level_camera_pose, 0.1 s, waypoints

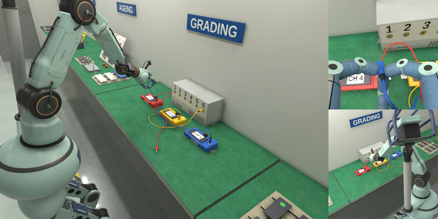R -47 505 1180, 67 58 46, 16 49 -85, 8, tips 0 -16 131, 9 5 131, -9 5 131. Base. Camera 686, 1 50 86, 100 -2 0
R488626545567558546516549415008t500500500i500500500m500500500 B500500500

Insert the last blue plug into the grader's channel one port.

R506631552585533542511566425000t500504497i492496495m508497494
